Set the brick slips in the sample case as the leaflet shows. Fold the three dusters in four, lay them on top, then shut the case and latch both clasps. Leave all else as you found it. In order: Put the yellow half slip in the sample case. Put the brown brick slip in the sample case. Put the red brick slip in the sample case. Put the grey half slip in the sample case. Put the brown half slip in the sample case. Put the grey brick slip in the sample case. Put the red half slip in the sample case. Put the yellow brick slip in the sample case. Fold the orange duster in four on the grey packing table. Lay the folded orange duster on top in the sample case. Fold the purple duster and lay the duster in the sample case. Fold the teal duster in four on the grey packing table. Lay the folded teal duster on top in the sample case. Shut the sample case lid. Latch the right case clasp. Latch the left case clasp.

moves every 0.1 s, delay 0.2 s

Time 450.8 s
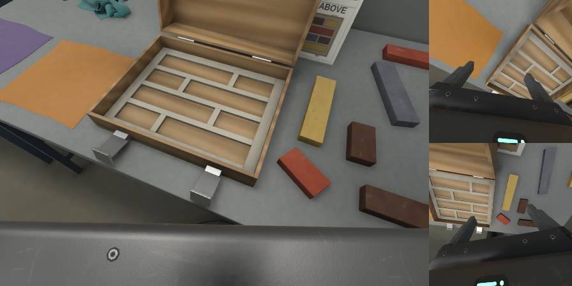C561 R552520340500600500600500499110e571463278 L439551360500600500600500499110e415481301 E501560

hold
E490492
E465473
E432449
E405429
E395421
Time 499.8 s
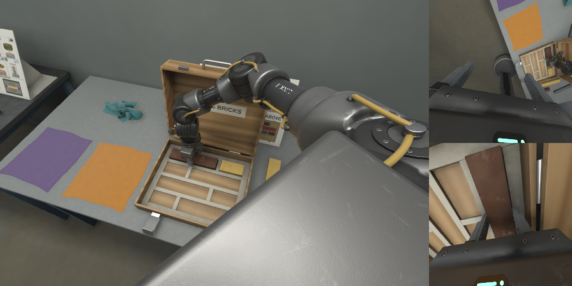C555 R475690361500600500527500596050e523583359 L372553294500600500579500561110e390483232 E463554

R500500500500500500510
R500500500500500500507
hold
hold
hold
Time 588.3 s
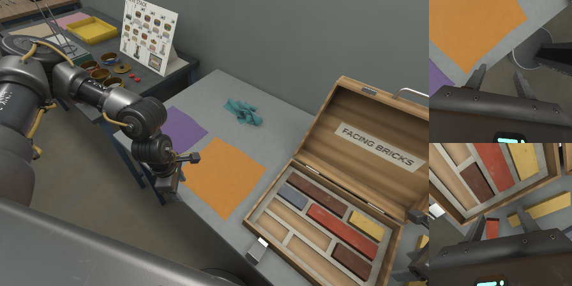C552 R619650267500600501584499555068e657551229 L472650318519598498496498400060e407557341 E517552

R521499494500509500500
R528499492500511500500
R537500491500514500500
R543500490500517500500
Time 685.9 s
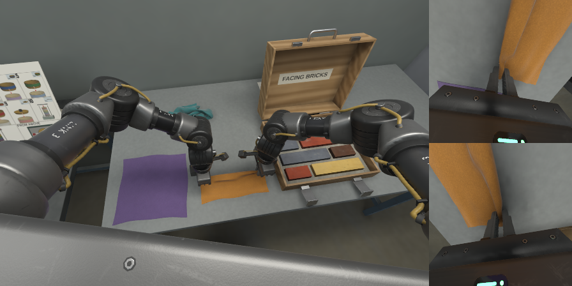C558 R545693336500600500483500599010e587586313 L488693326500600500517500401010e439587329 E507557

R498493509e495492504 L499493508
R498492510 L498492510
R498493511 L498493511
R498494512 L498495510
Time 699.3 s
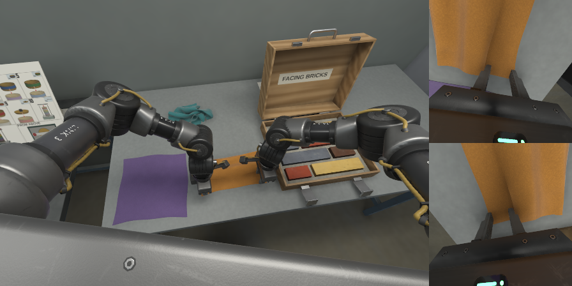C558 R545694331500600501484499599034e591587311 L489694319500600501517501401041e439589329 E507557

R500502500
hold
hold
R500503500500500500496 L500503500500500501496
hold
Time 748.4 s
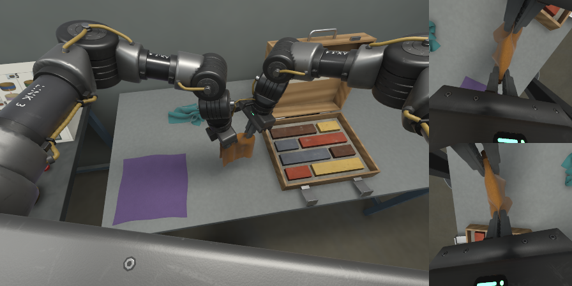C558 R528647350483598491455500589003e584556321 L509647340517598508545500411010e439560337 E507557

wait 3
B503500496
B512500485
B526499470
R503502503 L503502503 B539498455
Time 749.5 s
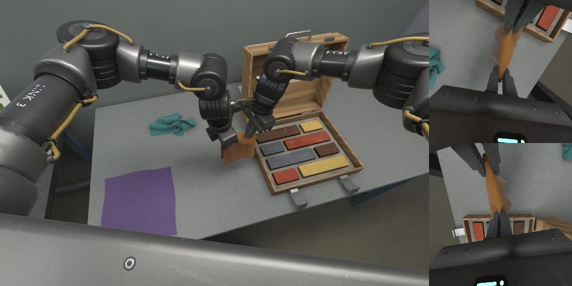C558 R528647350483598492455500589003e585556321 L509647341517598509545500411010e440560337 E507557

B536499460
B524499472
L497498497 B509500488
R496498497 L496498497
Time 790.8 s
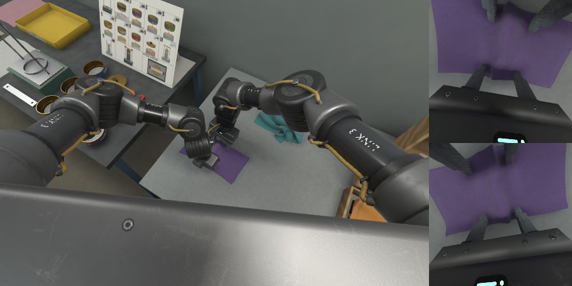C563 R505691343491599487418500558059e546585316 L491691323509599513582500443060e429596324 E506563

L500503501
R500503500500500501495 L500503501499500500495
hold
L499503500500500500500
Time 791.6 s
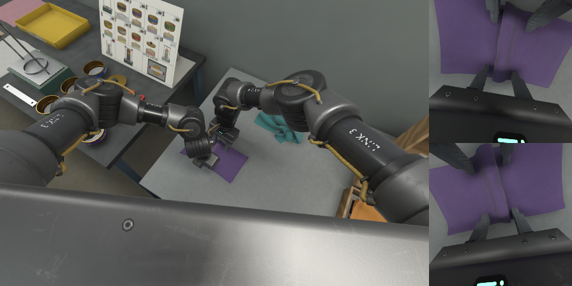C563 R505691343491599487418500558049e546585316 L492691324509599513582500443049e429596324 E506563

L499503500
R500503500500500500494 L499503500500500500495
hold
hold
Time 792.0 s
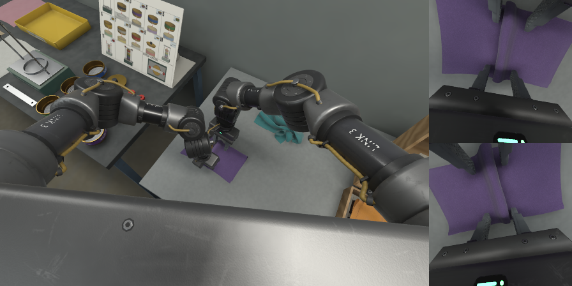C563 R505691343491599487418500558045e546585316 L491691323509599513582500443045e429596324 E506563

R500502500
R500503500499500501495 L499503500500500500494
hold
hold
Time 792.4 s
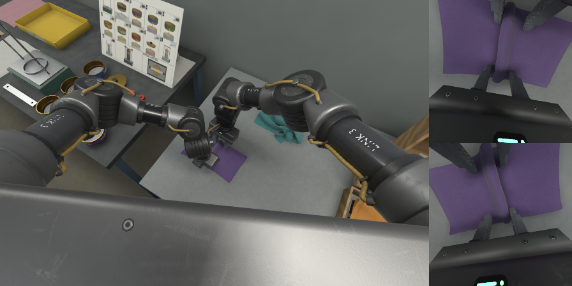C563 R505691343491599487418500558034e545585316 L491691323509599513582500443035e429596324 E506563

hold
R500502500500500500495 L500502500499500500495
L500503500
R500503500
hold
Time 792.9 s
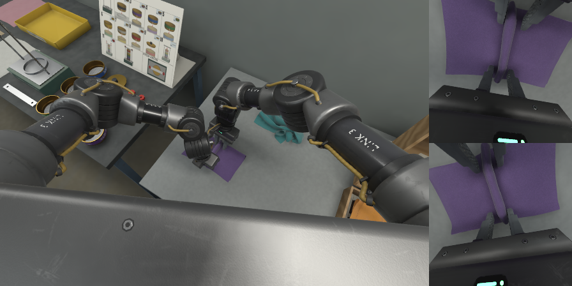C563 R505691343491599487418500558030e545585316 L491691323510599513582500443030e429596324 E506563

R500503500500500500494 L499502500500500500495
hold
L499503501
R500502500
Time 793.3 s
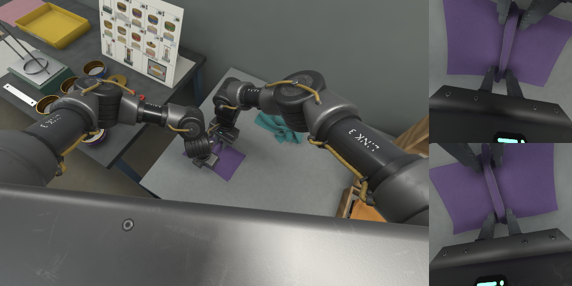C563 R505691343491599487418500558025e545585316 L491691323510599513583500444025e429596324 E506563

R500502500500500500495 L500503500500500500495
R500503500
hold
hold
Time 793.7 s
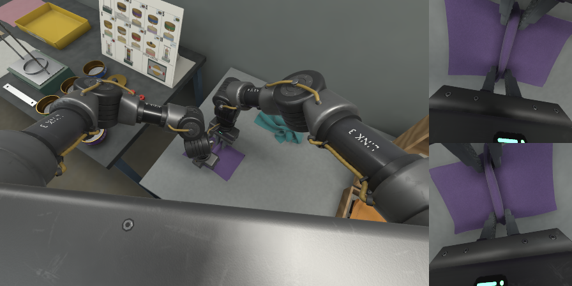C563 R505691343491599487418500558020e545585316 L491691324510599513583500444020e429596324 E506563

R500503500500500501494 L500502500500500500494
hold
L499503501
hold
R500502501500500500495 L499503500500500500495
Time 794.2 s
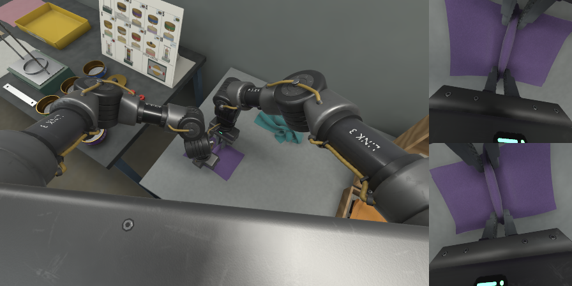C563 R505691343490599487418500558015e546585316 L492691323510599514583500444015e429596324 E506563

hold
R500503501
R500503500
R500503500500499500496 L499503500499500501496
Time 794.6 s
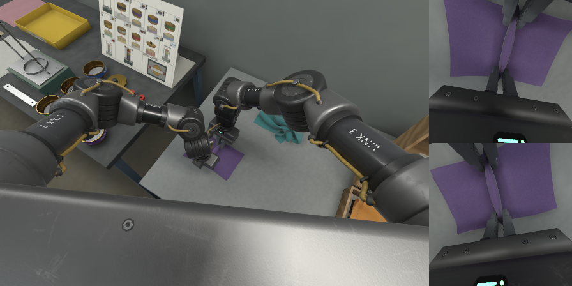C563 R505691343490599487418500558011e546585316 L492691323510599514583500444011e429597324 E506563

hold
R500503500500500500500
L499503501500500500500
hold
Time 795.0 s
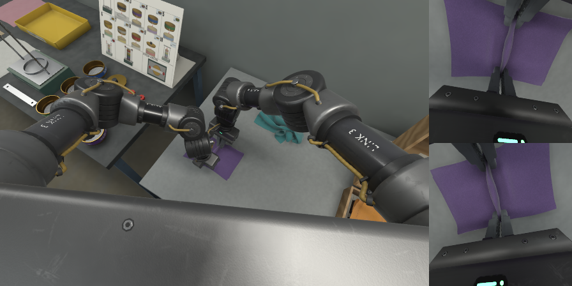C563 R505691343491599487418500557006e545585316 L491691323509599513583500444006e429596324 E506563

L499502500500500500490
hold
L499503501
hold
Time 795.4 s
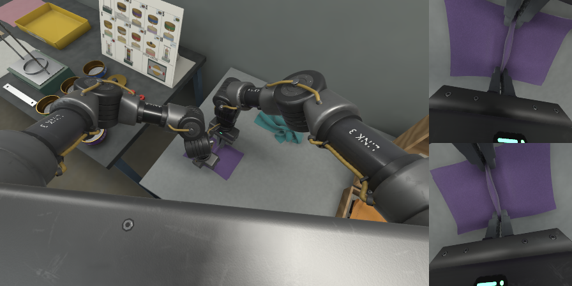C563 R505691343490599487418500557006e546585316 L491691323509599513583500444004e429596324 E506563

hold
hold
hold
hold
hold
hold
hold
hold
hold
hold
hold
hold
hold
R500504500
R500503500
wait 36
R500499500 L499498500
R500493501 L499493500
R500485502500500500495 L499486501
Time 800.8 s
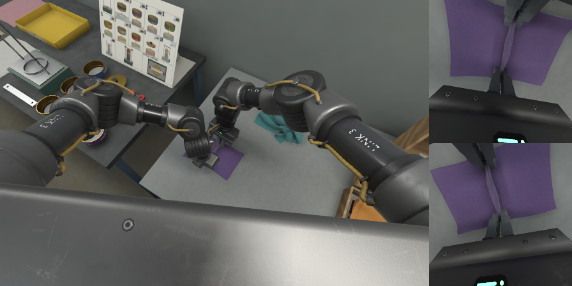C563 R505691343491599487418500557006e546585316 L491691323509599513583500444004e429596324 E506563

R501478501 L499479500500501500500
R501471500 L499472500
R501467500 L499467500500502501500
R502465500499504500500 L498465501500505501500
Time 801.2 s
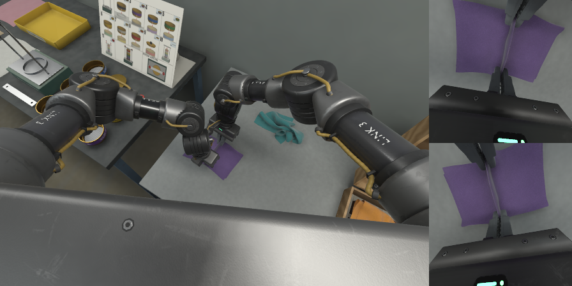C564 R505686342490599487418500557004e549581318 L491686323510599513582500443004e428594325 E506563

R502465499499508499500 L497466502500508501500e498474512
R504465497500512499500 L496466504500511500500e496468513
R505466496500514500500 L496466503499514500500e497461514
R505470495500515501500 L496470503499515500500e496465511
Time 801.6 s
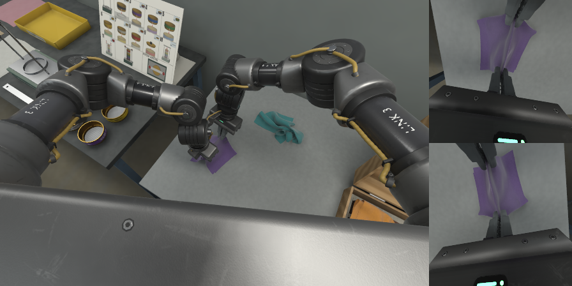C563 R505670342490599487422500563004e556572322 L490670324510599513577500436004e427585329 E506563

R505474495499516500500 L497475503500516501500
R506479495499516500500 L498480504500516501500
R506482495500516500500 L498483505499516500500
R506485494500516500500 L499485505499516500500
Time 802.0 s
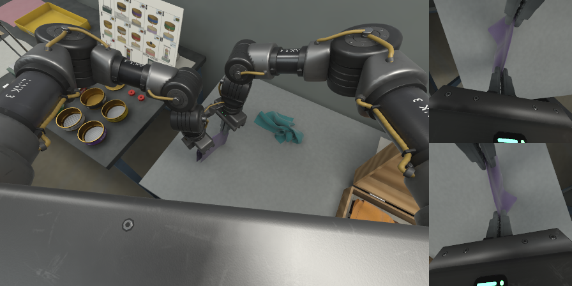C563 R507660341488599490436500577004e566565324 L489659325512599511564500423004e425572334 E506563

R507487493500516500500 L500486505500516500500
R507488492500516500500 L500488506500516500500
R507489492500516500500 L501489506500517500500
R506491492499516500500e512496499 L501491506500517500500
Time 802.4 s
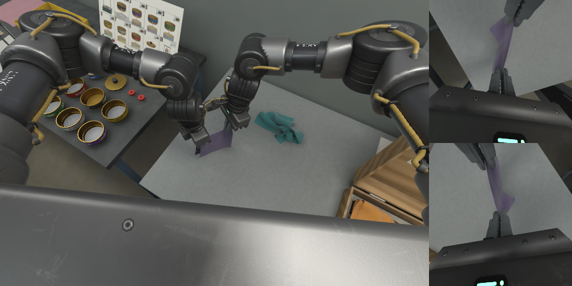C563 R510652338485599494457500590004e574563324 L489652328514599507542500409004e423566335 E506563

R506493493499516500500 L502492506500516500500
R505494494500516500500 L502493506500516500500
R505495494500517499500 L503495506500516500500
R505496493499516499500 L503496506500516500500
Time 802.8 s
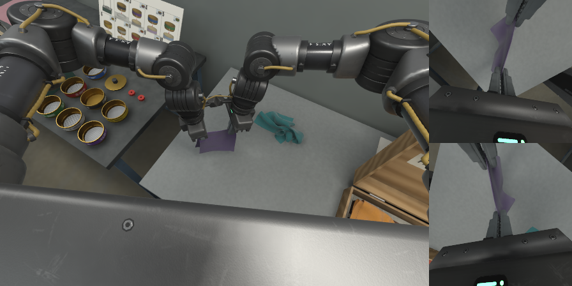C563 R513649335484599497479500598004e579562323 L489649330515599503520500402004e421562335 E506563

R504498494499516500500 L503498506500516500500
R503499494499516500500e504496500 L504498506500516500500
R503499494500516500500e502491501 L504499506500516501500
R503498494500516499500e501493501 L505498506501516500500
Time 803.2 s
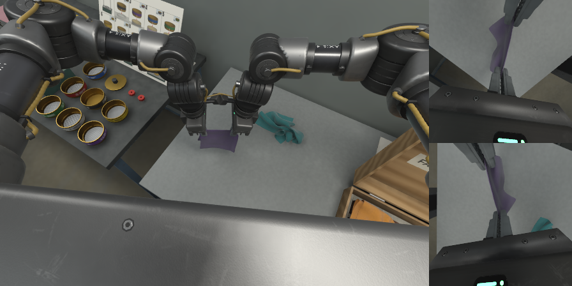C563 R514647332484599500503501600004e582563323 L490647333516599499497500400004e422560336 E506563

R503498495500516500500e501498500 L505498507501516500500
R502498495500516500500e503503499 L505499507500516500500
R502498495500516500500e502503499 L506499508500516500500
R502500495500516500500e498495501 L506499508500516500500
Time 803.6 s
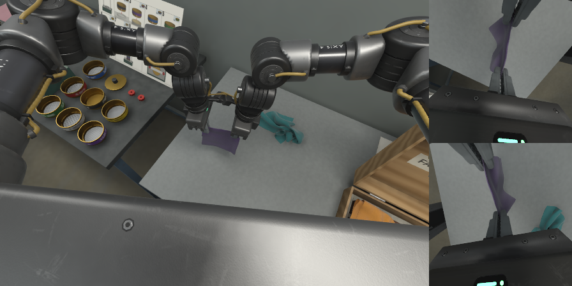C563 R516647330485599504525500597004e584561323 L492647336515599496474500403004e425558336 E506563

R502500495500516500500e497490502 L506499508500516500500
R501499495500515500500e496492502 L506499507500515500500
R500499495500513500500 L506499506500513500500e511493501
R500499497500510500500 L505499505500510500500e510493501
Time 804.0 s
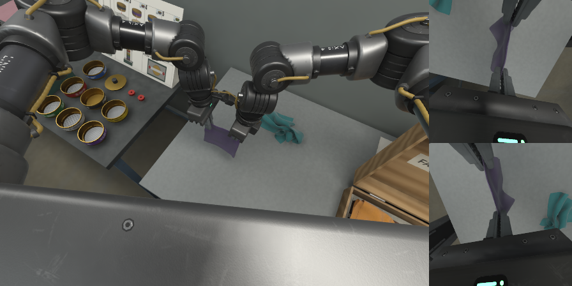C563 R516646329486599507544500590004e583560323 L494646338514599493455500411004e428556337 E506563

R501500497500508500500 L504500505500508500500
R501500498500507500500 L503500504500506500500
R500500499500505500500 L502500502500505500500
L501500501
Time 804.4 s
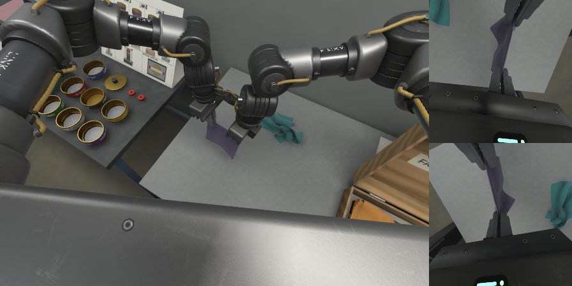C563 R516646327487599509559500581003e583559323 L497646341513599491441500419004e432554337 E506563

hold
hold
hold
hold
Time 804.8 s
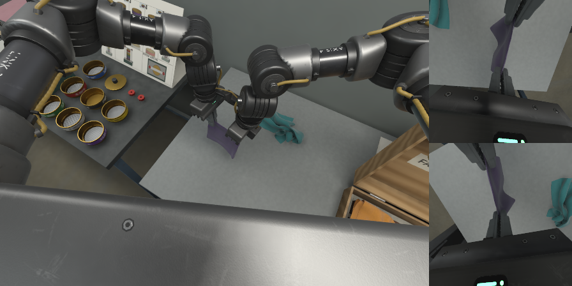C563 R516646327487599510561500579003e582559323 L497646341512599490438500421004e434554337 E506563

hold
hold
hold
hold
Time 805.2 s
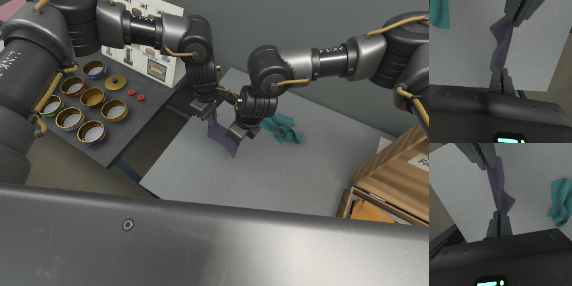C563 R516646327487599510561500579003e582559323 L497646341512599490439500421004e434554337 E506563

hold
hold
hold
hold
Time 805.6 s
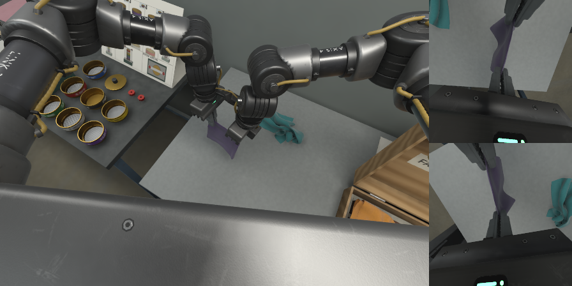C563 R516646327487599510561500579003e582559323 L497646341512599490439500421004e434554337 E506563

hold
hold
hold
hold
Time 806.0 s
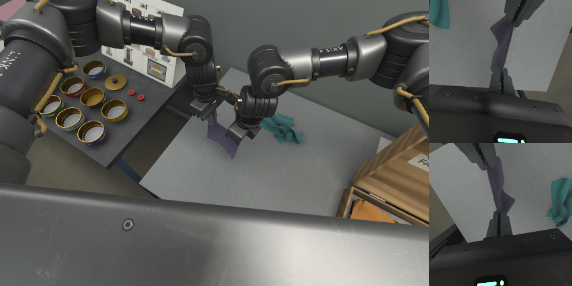C563 R516646327487599510561500579003e582559323 L497646341512599490439500421004e434554337 E506563

B500500498
B500500492
B500500484
B500500476
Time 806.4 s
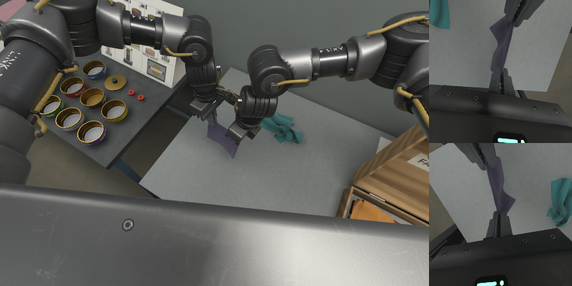C563 R516646327487599510561500579003e582559324 L497646341513599490439500421004e434554337 E506563

R502500499500501500500 B500500469
B500500462
L501500500 B500500455
B500500449
